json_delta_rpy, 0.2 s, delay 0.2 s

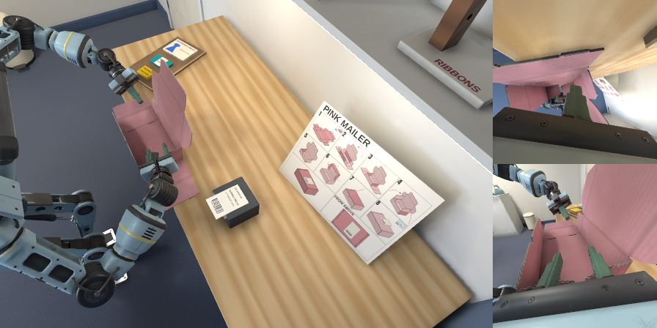R 496 -77 835, 18 95 -24, 98 -14 17, 47. L 517 217 805, 24 -87 -44, 91 4 41, 0. Base. Camera 482 -763 1694, 26 48 -84, 88 -47 0

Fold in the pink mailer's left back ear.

{"left": {"position": {"x": 33.8, "y": -5.2, "z": -1.6}, "rotation": {"roll": -2.9, "pitch": 6.7, "yaw": 4.9}}}
